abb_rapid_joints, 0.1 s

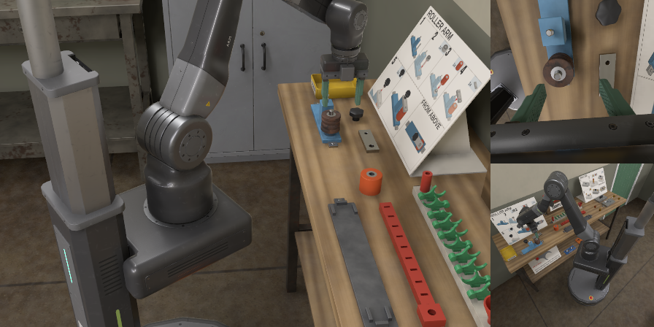R joints -9 37 87 0 56 -49, 553 16 113, 0 0 -100, 85 -53 0, 72. Torso joints 473. Base. Camera -466 -988 888, 48 67 -56, 81 -59 -2
MoveAbsJ [-9.4,36.5,87.2,0.1,56.1,-48.8], vmax, fine, tool0;
g_MoveTo 72.5;
Set_torso [473.0];
Set_base [0.0,0.0,0.0];

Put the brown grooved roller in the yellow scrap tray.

MoveAbsJ [-11.7,37.3,90.0,0.4,52.6,-46.7], vmax, fine, tool0;
Set_base [0.1,0.1,0.0];
